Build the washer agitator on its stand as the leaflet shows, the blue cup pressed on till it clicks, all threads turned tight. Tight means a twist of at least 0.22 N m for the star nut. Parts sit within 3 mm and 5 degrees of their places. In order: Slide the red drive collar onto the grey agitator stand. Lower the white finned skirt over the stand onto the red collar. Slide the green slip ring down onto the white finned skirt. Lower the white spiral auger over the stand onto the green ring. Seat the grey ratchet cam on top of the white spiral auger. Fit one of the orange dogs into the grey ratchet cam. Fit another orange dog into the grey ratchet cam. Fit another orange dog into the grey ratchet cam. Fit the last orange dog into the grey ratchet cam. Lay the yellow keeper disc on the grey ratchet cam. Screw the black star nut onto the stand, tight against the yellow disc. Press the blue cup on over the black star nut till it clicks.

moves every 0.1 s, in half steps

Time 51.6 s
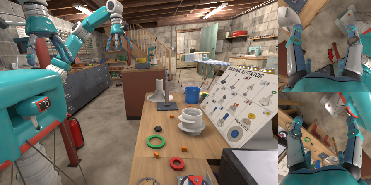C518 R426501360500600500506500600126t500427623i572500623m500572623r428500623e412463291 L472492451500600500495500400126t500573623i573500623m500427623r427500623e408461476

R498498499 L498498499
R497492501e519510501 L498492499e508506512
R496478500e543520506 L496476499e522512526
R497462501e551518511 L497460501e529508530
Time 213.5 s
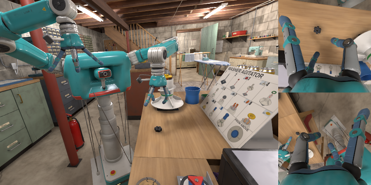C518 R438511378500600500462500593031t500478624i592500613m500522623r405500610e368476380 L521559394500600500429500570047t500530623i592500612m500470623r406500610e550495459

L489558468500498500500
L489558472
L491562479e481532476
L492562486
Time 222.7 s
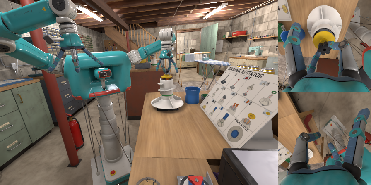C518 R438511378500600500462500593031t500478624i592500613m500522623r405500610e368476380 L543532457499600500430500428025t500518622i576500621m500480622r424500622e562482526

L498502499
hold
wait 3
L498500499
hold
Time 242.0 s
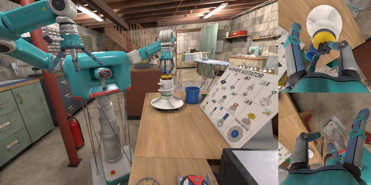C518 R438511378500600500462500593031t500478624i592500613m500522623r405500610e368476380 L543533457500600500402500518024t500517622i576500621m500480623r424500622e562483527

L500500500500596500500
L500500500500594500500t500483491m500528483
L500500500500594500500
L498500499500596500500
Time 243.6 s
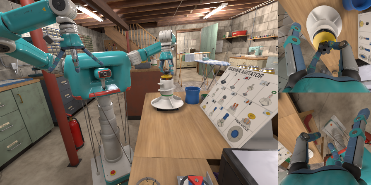C518 R438511378500600500462500593031t500478624i592500613m500522623r405500610e368476380 L543533457501600500598499518024t500519623i576500621m500481622r424500622e563485527

L497500501501594503500
L497500501500596500500
L497498501500596500500
L497500501500594500500
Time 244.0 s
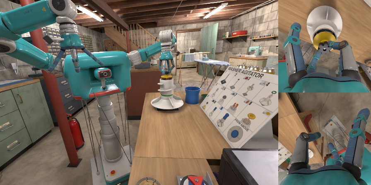C518 R438511378500600500462500593031t500478624i592500613m500522623r405500610e368476380 L543533457501600500587499451024t500519623i576500621m500481622r424500622e563485527

L497500501499594502500
L497498501500594500500
L497500501502594501500
L497500501502590501500
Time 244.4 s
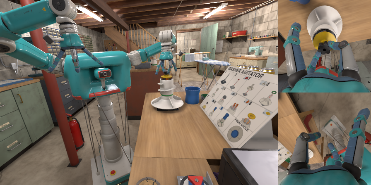C518 R438511378500600500462500593031t500478624i592500613m500522623r405500610e368476380 L543533457500600500535500406024t500519623i576500621m500481622r424500622e563486526

L497498501500558500500
L497500501500522500500
hold
hold
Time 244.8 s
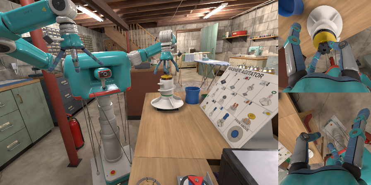C518 R438511378500600500462500593031t500478624i592500613m500522623r405500610e368476380 L543533457500600499510499400024t500518623i576500621m500481622r424500622e563486526

L499498502500500500500
hold
hold
hold
L499498502500500500500
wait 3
L497498501502502501500t500485492m500521489
Lt500495498m500508497
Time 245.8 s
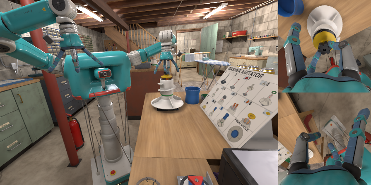C518 R438511378500600500462500593031t500478624i592500613m500522623r405500610e368476380 L543533457500600500509500400025t500519623i576500621m500481622r424500622e563486527

L497498501501498503500t500501500m500499500
L497498503501488503500t500502500m500498500
L497500503500450500500t500503500m500497500
L497500501500408500500t500504500m500497500
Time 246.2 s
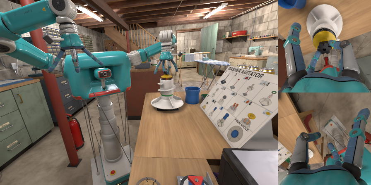C518 R438511378500600500462500593031t500478624i592500613m500522623r405500610e368476380 L543534457499600500534500406032t500522623i576500621m500477623r424500622e563486526

L500498500500386500500t500508500i509500495m500493500r490500495
L501498503500380500500t500507500i512500494m500493500r487500492
L499498502500380500500t500506500i515500491r484500490
L499496502500380500500t500501500i512500492m500498500
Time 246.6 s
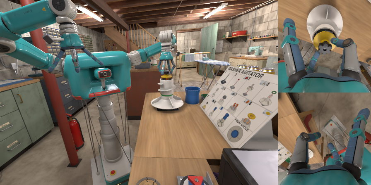C518 R438511378500600500462500593031t500478624i592500613m500522623r405500610e368476380 L543534457499600499594501466047t500530623i588500615m500470623r410500614e563486527

L500496500500380500500t500499500i509500493r492500494
L499498502500380500500m500501500r496500496
L497498501500380500500
L499496502500380500500r497500498
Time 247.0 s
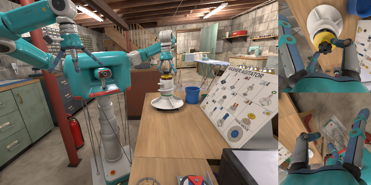C518 R438511378500600500462500593031t500478624i592500613m500522623r405500610e368476380 L543533457500600499585501552045t500529623i595500609m500471623r407500611e563486527

L499498502500380500500i501500499
L499498502500378500500e498494499
L500498500500378500500
L500496500500380500500
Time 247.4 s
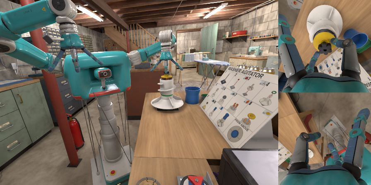C518 R438511378500600500462500593031t500478624i592500613m500522623r405500610e368476380 L543533457500600499512500599045t500529623i596500609m500471623r404500608e563485527

L499498502500380500500
L499498502500380500500
L499498502500380500500
L499498502500380500500
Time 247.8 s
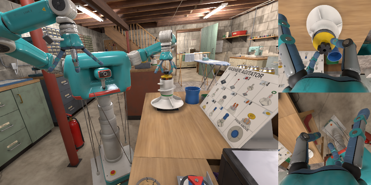C518 R438511378500600500462500593031t500478624i592500613m500522623r405500610e368476380 L543534457500600500431500572045t500529623i596500609m500471623r403500608e563486526

L499498502500380500500
L499496502500380500500
L500496500500378500500
L498498499500378500500t500495500m500504500
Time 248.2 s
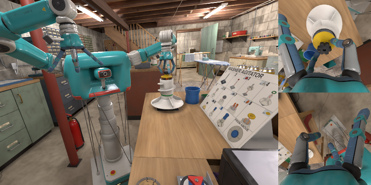C518 R438511378500600500462500593031t500478624i592500613m500522623r405500610e368476380 L543533457500600501400500490044t500529623i596500609m500471623r403500608e563486526

L497498501500380500500t500488500m500512500e497494501
L499498502501388498500t500488500m500512500
L499496502499430497500t500498499m500504499r501500501
L499498502498474499500t500494495i497500503m500512493r504500503
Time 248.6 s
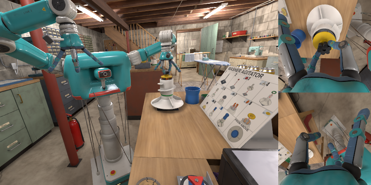C518 R438511378500600500462500593031t500478624i592500613m500522623r405500610e368476380 L543534457500600501426501433029t500521623i596500609m500478624r404500608e563485526

Lt500487491i495500504m500521487r505500504
Lt500492495i495500504m500513493r505500504
L497494501500508500500t500496498i495500504m500508496r505500504
L499494502500548500500i495500504r505500504
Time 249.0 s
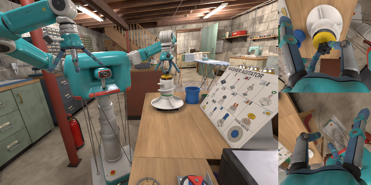C518 R438511378500600500462500593031t500478624i592500613m500522623r405500610e368476380 L543534457500600500422500437027t500520621i591500613m500480622r410500613e563485526

L499496502500592500500i495500504r505500504
L499496502500614500500t500493498i494500504m500510496r506500504
L499494502500620500500i494500504r506500504
L499494502500620500500r506500503
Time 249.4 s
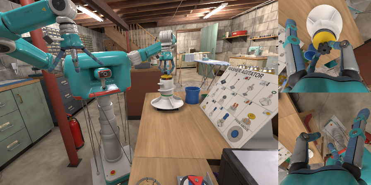C518 R438511378500600500462500593031t500478624i592500613m500522623r405500610e368476380 L543534457500600500401500515027t500520622i584500618m500480622r416500618e563486526

L499496502500620500500i496500503m500511496r506500503
L499496502500620500500t500492497r506500503
L499496502500622500500i499500500r506500503
L499496502500622500500i502500498m500512495e497494501
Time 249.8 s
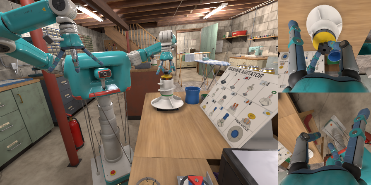C518 R438511378500600500462500593031t500478624i592500613m500522623r405500610e368476380 L543534458500600500450500587026t500519622i581500620m500480622r423500621e563486527

L499496502500620500500
L499496502500620500500t500491496m500513494
L499496502500622500500t500490496m500515494
L499496502500622500500m500515493
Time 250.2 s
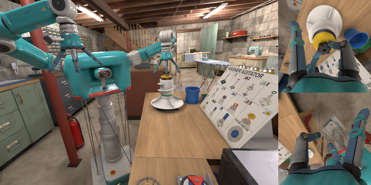C518 R438511378500600500462500593031t500478624i592500613m500522623r405500610e368476380 L543534458500600500537500593026t500519623i580500620m500480623r425500622e563485527

L499496502500622500500t500490495m500516493
L497496501500620500500t500489495m500516492
L497496501500620500500m500517492
L497496501500622500500t500488494
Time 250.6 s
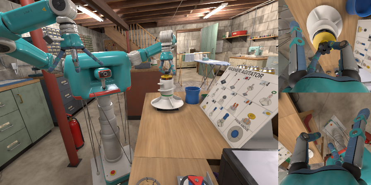C518 R438511378500600500462500593031t500478624i592500613m500522623r405500610e368476380 L543534457500600500595500530026t500519623i580500620m500480623r425500622e563486527

L497496501500622500500t500487494m500519491
L499496502500620500500t500486493m500520490
L499496504500620500500t500484491m500523487
L499496504500622500500e497494501
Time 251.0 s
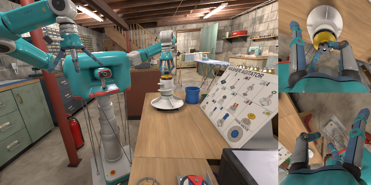C518 R438511377500600500462500593031t500478624i592500613m500522623r405500610e368476380 L543534457500600500583500444025t500519622i580500620m500481622r425500622e564487527

L499496504500622500500t500483491
L499496504500622500500t500482490m500526485
L499496504500612500500t500486493i504500498m500520489
L499496504500572500500t500495498i501500499m500507497
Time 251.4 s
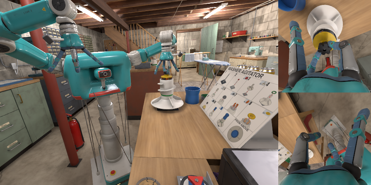C518 R438511377500600500462500593031t500478624i592500613m500522623r405500610e368476380 L543534457500600500514500401025t500519622i581500620m500481622r425500622e564486527

L499496504500530500500t500501500i499500500m500499500
L499496502500504500500t500502500i499500501m500498500
L499496502500486500500t500503500i497500502m500497500
L499496502500448500500t500503500i498500501m500496500
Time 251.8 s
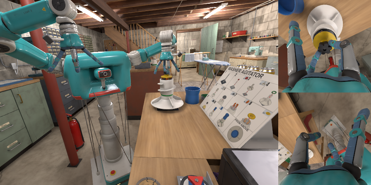C518 R438511378500600500462500593031t500478624i592500613m500522623r405500610e368476380 L543534458500600500517500401032t500523623i580500621m500478623r425500622e564486526

L499496502500408500500t500507500i508500495m500493500r490500495
L499498502500386500500t500507500i511500492m500493500r488500494
L499498502500382500500t500506499i510500494m500495500r488500493
L499498502500380500500t500502500i509500493m500498500r490500493
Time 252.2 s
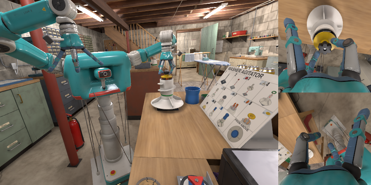C518 R438511378500600500462500593031t500478624i592500613m500522623r405500610e368476380 L543534458499600500584500446046t500530623i588500615m500471623r413500616e564486527

L499498502500380500500t500499500r492500494
L499498502501380498500i507500494r492500494
L500496500501380498500
L498496499500380500500
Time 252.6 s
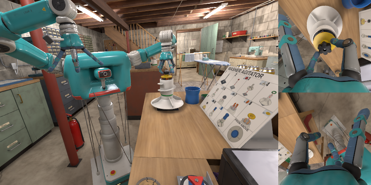C518 R438511378500600500462500593031t500478624i592500613m500522623r405500610e368476380 L543533458500600500595500531045t500529623i595500609m500471623r405500610e564486527

L497498501498378499500e497492503
L499498502498378499500r499500499
L499496502500380500500
L499498502500380500500
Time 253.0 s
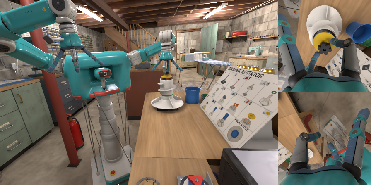C518 R438511378500600500462500593031t500478624i592500613m500522623r405500610e368476380 L543533458500600500535500594045t500529623i596500609m500471623r405500610e563485527

L500498500500380500500r498500498
L499498502500380500500
L499498502500380500500
L499498502498380499500
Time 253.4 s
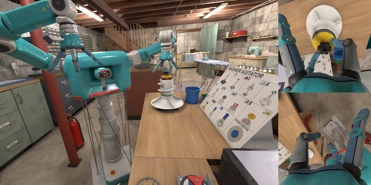C518 R438511378500600500462500593031t500478624i592500613m500522623r405500610e368476379 L543534458500600500449500586045t500529623i596500609m500471623r405500610e563486526

L499496502498380499500
L499496502500378500500
L499498502500378500500
L500498500500380500500
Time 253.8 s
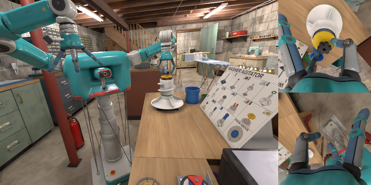C518 R438511378500600500462500593031t500478624i592500613m500522623r405500610e368476380 L543534458500600500401500513045t500529623i596500609m500471623r405500610e563486526

L499498502500380500500t500496500m500504500
L499498502500380500500t500489500m500511500
L499498502498388499500t500489500m500511500e496494505
L499496502498430499500t500496500m500504500r499500499
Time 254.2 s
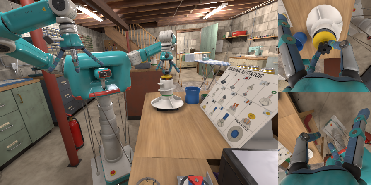C518 R438512378500600500462500593031t500478624i592500613m500522623r405500610e368476380 L543534458500600500423500436029t500521624i596500609m500479623r405500610e563485527

L499496502500474500500t500497498i499500501m500505497
Lt500492494i495500504m500513492r502500502
Lt500488493m500517490r505500504
L497496501500508500500i495500504m500516492r506500505
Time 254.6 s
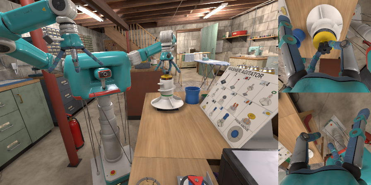C518 R438511377500600500462500593031t500478624i592500613m500522623r405500610e368476380 L543534458500600501426500433026t500520622i592500612m500481621r408500613e563485527

L497496501500548500500t500492497i495500504m500509497r506500505
L499496502500590500500i495500504r505500504
L499496502500612500500i494500504
L499496502500620500500i494500504m500510496r503500502
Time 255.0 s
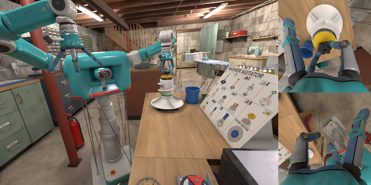C518 R438511378500600500462500593031t500478624i592500613m500522623r405500610e368476380 L543534457500600501400500493027t500520622i586500616m500480622r414500617e563485526

L499496504500622500500i494500504
L499496504500620500500i494500503
L499496502500620500500
L499496502500622500500t500490496m500513494
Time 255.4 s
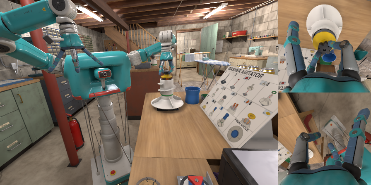C518 R438511377500600500462500593031t500478624i592500613m500522623r405500610e368476380 L543534457501600500432500573026t500520622i580500620m500480622r417500619e563486527

L499496504500622500500t500492497i496500502m500510496
L499496504500620500500i496500502e497496501
L499496502502620501500t500493497m500511496
L499496502502622501500
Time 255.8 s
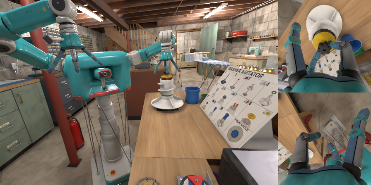C518 R438511378500600500462500593031t500478624i592500613m500522623r405500610e368476380 L543534458500600500515500599026t500519622i576500622m500480622r417500619e563486527

L499498502500622500500
L499498502500620500500
L499496504500620500500
L499496504500622500500
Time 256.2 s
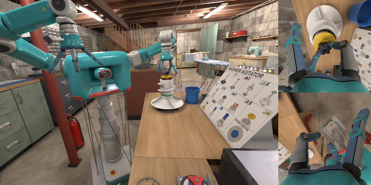C518 R438511377500600500462500593031t500478624i592500613m500522623r405500610e368476380 L543534458500600500586500550026t500519622i576500622m500480622r417500619e563486527

L499496504500622500500t500492496m500513494
L499496504500622500500t500490495m500516493e498496499
L499496504500620500500t500488494m500518491
L499496504501620498500t500486493m500520489
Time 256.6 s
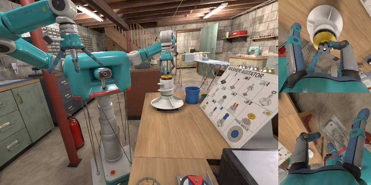C518 R438511377500600500462500593031t500478624i592500613m500522623r405500610e368476380 L543534457499600500593500464026t500519622i576500622m500481622r417500619e563486527

L499496504501622498500t500484491m500522487
L499496502500622500500t500482490m500525486
L499496502500620500500m500524486
L499496504500612500500t500486493m500519490
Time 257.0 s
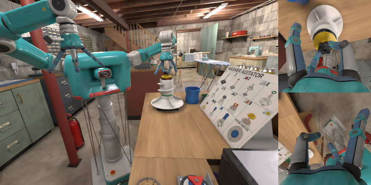C518 R438511378500600500462500593031t500478624i592500613m500522623r405500610e368476380 L543534457500600500531500405025t500519622i576500622m500481622r417500619e564487526

L499496504500574500500t500495498m500507497r499500500
L499496502500530500500t500501500m500499500
L499496502500504500500t500502500m500498500
L499496502500486500500t500503500m500497500
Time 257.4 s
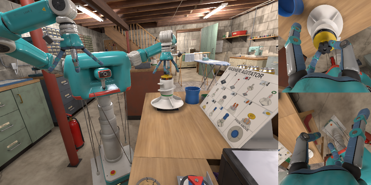C518 R438511378500600500462500593031t500478624i592500613m500522623r405500610e368476380 L543534458500600500510500400030t500522623i576500622m500479622r417500619e564487526

L499496502500448500500t500504500m500496500r501500501
L499496502500408500500t500506500i510500495m500493501r494500496
L499498502498386499500t500506500i512500493m500493501r492500494e497494503
L499498502498382499500t500505500i514500491r494500495
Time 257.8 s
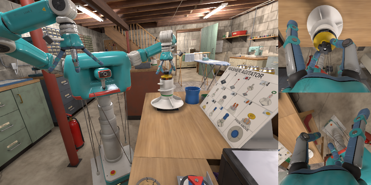C518 R438511378500600500462500593031t500478624i592500613m500522623r405500610e368476380 L543534458500600500570500429043t500529623i584500617m500473623r412500616e563486527

L499498502500380500500t500501500i512500491m500498500r496500497
L499498502500380500500i509500493r491500493
L500498500500380500500i506500495
L499498502500380500500i504500497r494500495
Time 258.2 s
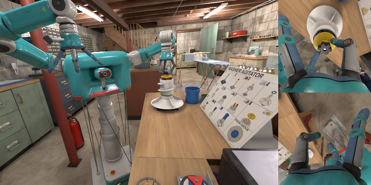C518 R438511378500600500462500593031t500478624i592500613m500522623r405500610e368476380 L543534458500600500600500510044t500529623i594500610m500472623r406500611e563486527

L499496502500378500500r497500497
L499496502500380500500r498500498
L497498501500380500500r498500498
L497498501500380500500r497500497e498494499
